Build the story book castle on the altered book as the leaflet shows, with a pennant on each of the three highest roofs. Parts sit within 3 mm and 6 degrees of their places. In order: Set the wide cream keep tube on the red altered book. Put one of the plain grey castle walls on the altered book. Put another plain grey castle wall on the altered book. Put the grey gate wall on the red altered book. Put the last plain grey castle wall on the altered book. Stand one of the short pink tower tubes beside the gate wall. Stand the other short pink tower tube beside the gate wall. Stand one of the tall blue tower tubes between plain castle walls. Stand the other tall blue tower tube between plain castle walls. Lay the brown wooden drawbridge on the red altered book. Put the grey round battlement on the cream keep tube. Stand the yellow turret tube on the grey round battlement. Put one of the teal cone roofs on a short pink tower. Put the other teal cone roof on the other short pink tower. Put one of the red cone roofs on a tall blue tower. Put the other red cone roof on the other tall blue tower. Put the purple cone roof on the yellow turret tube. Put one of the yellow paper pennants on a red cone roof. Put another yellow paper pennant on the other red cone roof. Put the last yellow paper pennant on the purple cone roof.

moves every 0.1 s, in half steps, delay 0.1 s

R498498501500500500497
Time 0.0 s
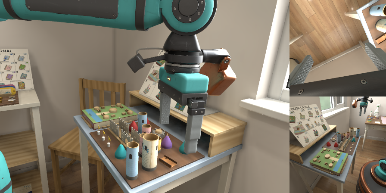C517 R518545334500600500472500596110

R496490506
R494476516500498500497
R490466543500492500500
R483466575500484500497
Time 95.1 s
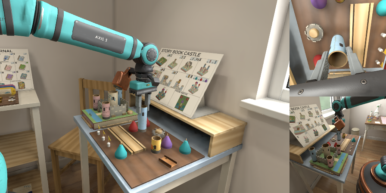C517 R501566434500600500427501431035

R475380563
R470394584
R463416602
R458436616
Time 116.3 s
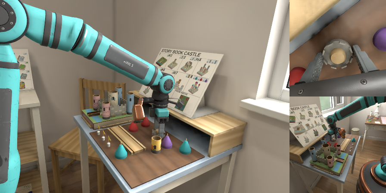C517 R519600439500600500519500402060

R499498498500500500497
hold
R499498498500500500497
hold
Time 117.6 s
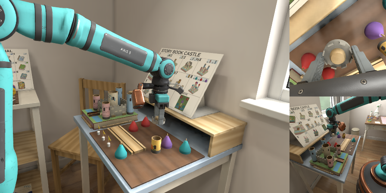C517 R517579441500600500520500402057

R441386544500494500500
R427402556
R414418566502494499500
R407438574502494499500
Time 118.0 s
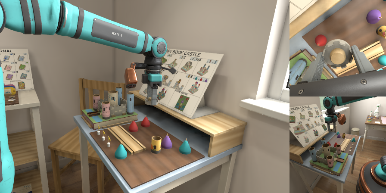C517 R507562449501600500523500403057

R400454578502494499500
R395470582500494500500
R393482583500494500500
R392490584501494502500
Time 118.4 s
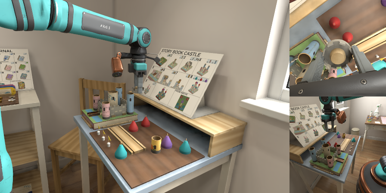C517 R490556463501600500526499404057

R392496584503494501500
R390500585503494501500
R392504584502494499500
R402516577
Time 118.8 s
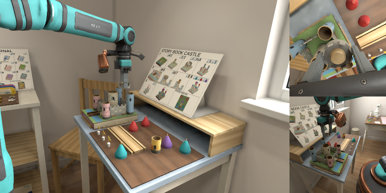C517 R473556477502600500529500404057

R418528564501496502500
R445536542
R468538522
R487526506
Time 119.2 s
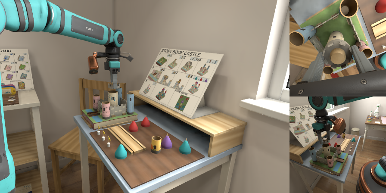C517 R462561486501600500531500405057

hold
hold
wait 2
R499500498
R499504498
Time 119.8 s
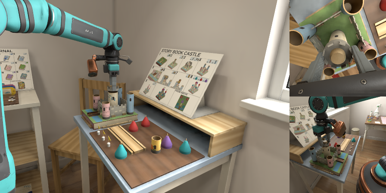C517 R461563486501600500531500405057

R499508498
R498512496
R498512496
R498514496
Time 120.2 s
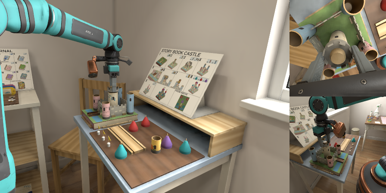C517 R461565486501600500531500405057

R497512499
R497512499
R499508498
hold
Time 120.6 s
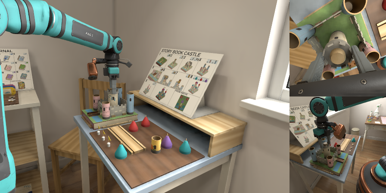C517 R461567486501600500531500405057

hold
R499500498
R499498498499498498510
hold
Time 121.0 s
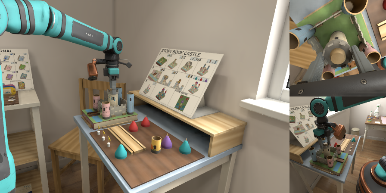C517 R461568486501600501531500405060

hold
hold
R498494496
R498478496
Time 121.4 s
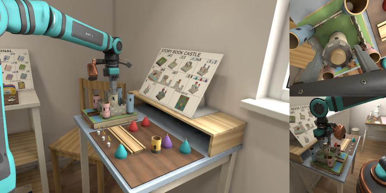C517 R461568486502600500532500405067

R498454496
R503420492
R509398482500502500497
R529402455500504500500
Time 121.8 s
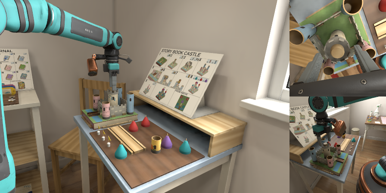C517 R462558485501600500532500405064

R548424425500508500497
R566456399500510500500
R574478386500510500497
R576492381500510500500
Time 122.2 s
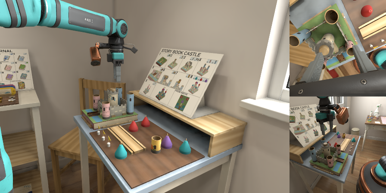C517 R471548472501600501527500404058

R576498383500510500497
R576498381500510500500
R578500382500510500497
R577500380499508498500
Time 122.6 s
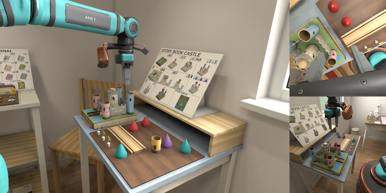C517 R484548453500600501522501402052

R577502380497510499500
R576508383497510499500
R576514383497510499500
R576524385497510499500
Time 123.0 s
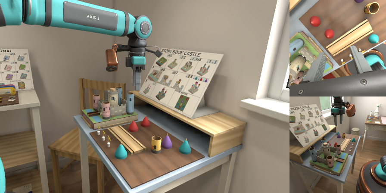C517 R497549434500600501517501401052

R572538387499510498497
R569558395500510500500
R563576405500510500500
R553596421498510501500
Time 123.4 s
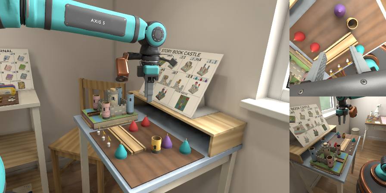C517 R508557416500600501512501401049

R542610435497510499500
R527616456497508499500
R517610472499506498500
R508586485
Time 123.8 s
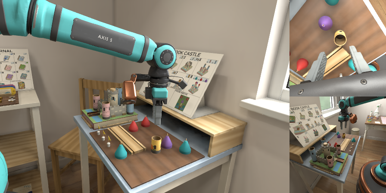C517 R514575408500600501507501400049

R503562492
R500534496
hold
hold
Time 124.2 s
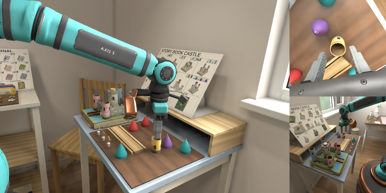C517 R515584407500600501506501400049

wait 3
R498498501
hold
hold
R498510501
R498522501
R498534501
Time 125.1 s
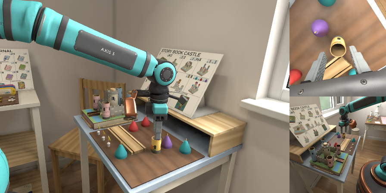C517 R515585407500600501506501400049

R500536500
R497532499
R499526498
R497514499500502500500
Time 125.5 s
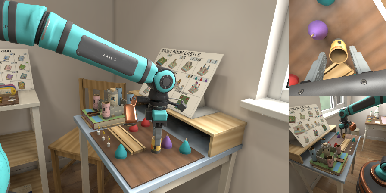C517 R515591407500600501506501400049

hold
hold
R499498498500500500497
hold
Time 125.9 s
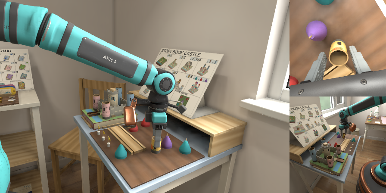C517 R515592407500600500505500400049

hold
R498498501500500500497
hold
R498498501500500500497
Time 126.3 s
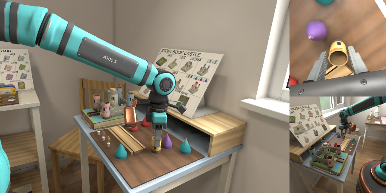C517 R515592407500600500505500400043

hold
R499498498500500500497
hold
R499498498500500500497
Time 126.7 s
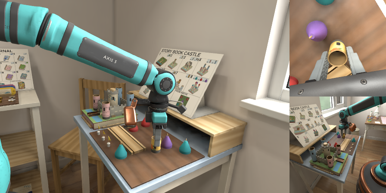C517 R515592407500600500505500400037

hold
R497498499500500500497
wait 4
R499478498
R498456501
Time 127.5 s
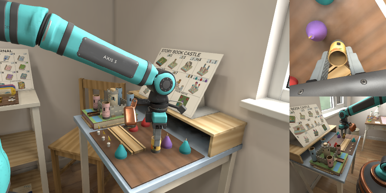C517 R515592407500600500505500400035

R496418502
R495392507
R489374514
R483368524
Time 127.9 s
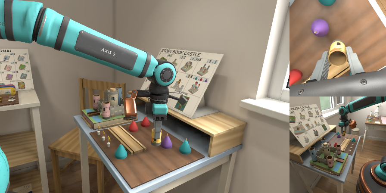C517 R514579408500600500505500400035

R472372538
R463378551
R451392568
R444406581
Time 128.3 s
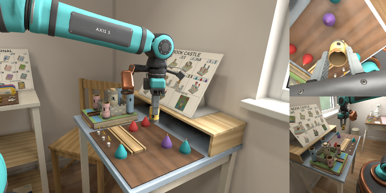C517 R510558414500600500505500400035

R435424594
R429442601
R424460608
R422474614502500499500
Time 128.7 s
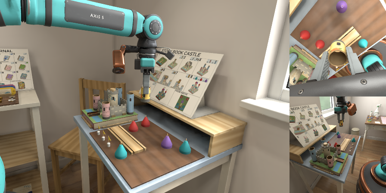C517 R500546429500600500505500400035

R420488614
R420494614
R420498614
R420500614
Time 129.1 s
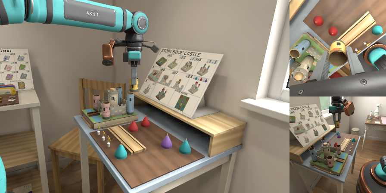C517 R487544448501600500505500400035

R419500617
R418500615
R418500615
R422504614
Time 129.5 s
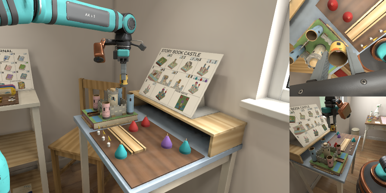C517 R474544467501600500505500400035

R428514604
R438528588
R457536559
R475536532
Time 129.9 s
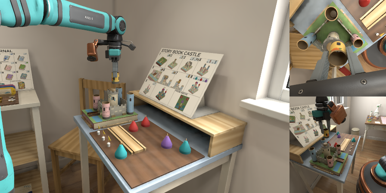C517 R463547484501600500505499400035

R490526512
hold
hold
hold
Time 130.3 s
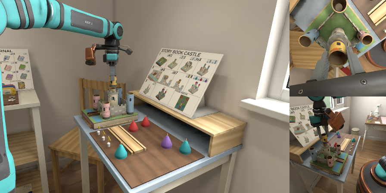C517 R461551487501600500505500400035

R499498498
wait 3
R500496496
hold
hold
R498498496
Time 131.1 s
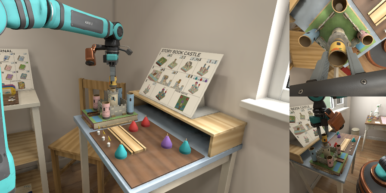C517 R462551486500600500505500400035

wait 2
R496500497
R496502497
R496508497
R499510498
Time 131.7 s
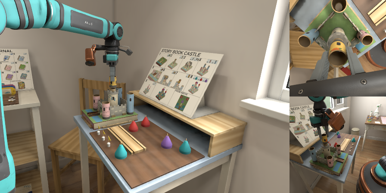C517 R461552486500600500505500400035

R499514498
R499514498
R498514496
R498514496
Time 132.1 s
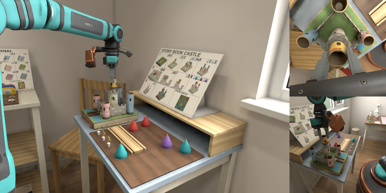C517 R461554486500600500505500400035

R499514498
R499512498
hold
hold
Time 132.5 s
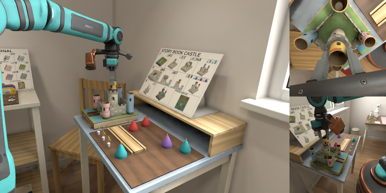C517 R461557486500600500505500400035

hold
hold
R499498498502500499510
hold
hold
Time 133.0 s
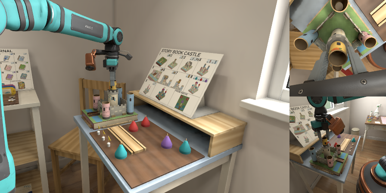C517 R461557486501600501505501400045

hold
R498494496
R498476496
R498452496
R501418488
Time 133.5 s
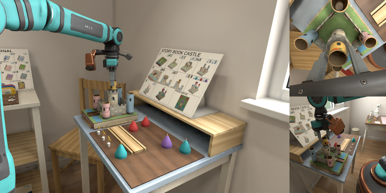C517 R461556486501600501505501400045

R504396476
R512404438
R520428404
R528462375498500501500
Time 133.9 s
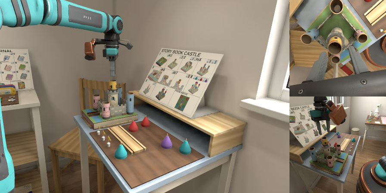C517 R463541481501600501505501400045

R531482363498500501513
R534494359
R533498357
R533498357
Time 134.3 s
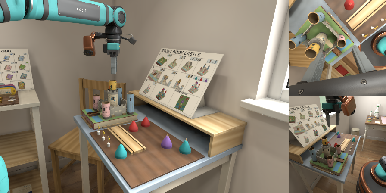C517 R468538459500600501506501400058

R533500357
R533504357
R533508357
R532520360
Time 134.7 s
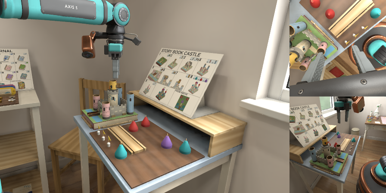C517 R473538436500600501506501400058

R532534364
R529554372
R529572381
R523592396497500499500
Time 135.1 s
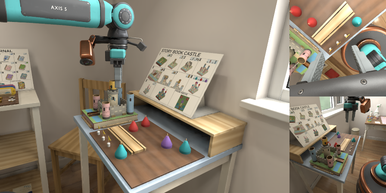C517 R479544415500600502506502400058

R520608413
R515622430
R512630447
R508628465
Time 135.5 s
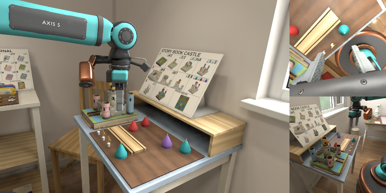C517 R482561401500600501506501400058

R503618479
R501592488
R499566494
R499536498
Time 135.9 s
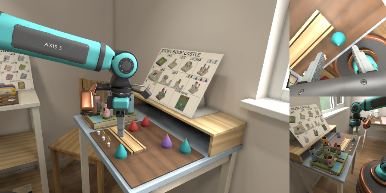C517 R483580397500600501506501400058

hold
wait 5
R498498501
hold
hold
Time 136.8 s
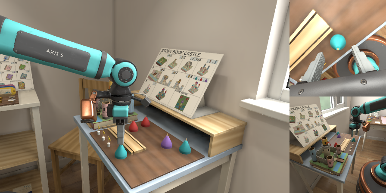C517 R483584397500600500505500400058

R497514499
R497530499
R497552499
R498564501
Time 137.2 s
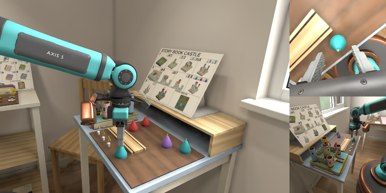C517 R483588397500600500505500400058

R498564501
R498556501
R499542498
R497530499
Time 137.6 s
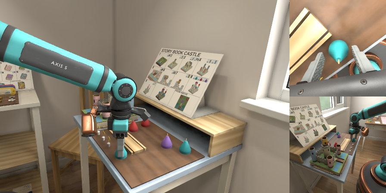C517 R483598397500600500505500400058

R499518498
hold
hold
R497498499500500500497
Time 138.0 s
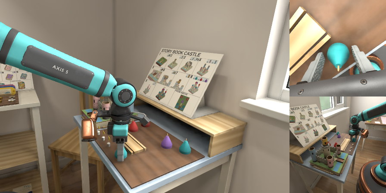C517 R483600397500600500505500400058

hold
R498498501500500500497
hold
R500498500500500500497
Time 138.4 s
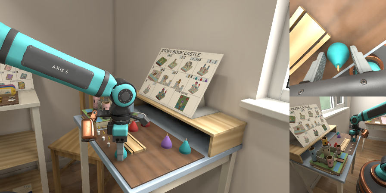C517 R483600397500600500505500400052

hold
R499498498500500500497
hold
R497498499500500500497
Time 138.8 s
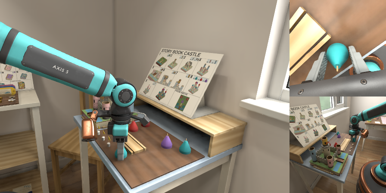C517 R483600397500600500505500400046

hold
R497498499500500500497
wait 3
R500476500
R498450501
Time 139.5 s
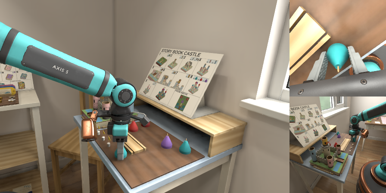C517 R483600397500600500505500400042

R495412507
R489384519
R479372539
R470374561
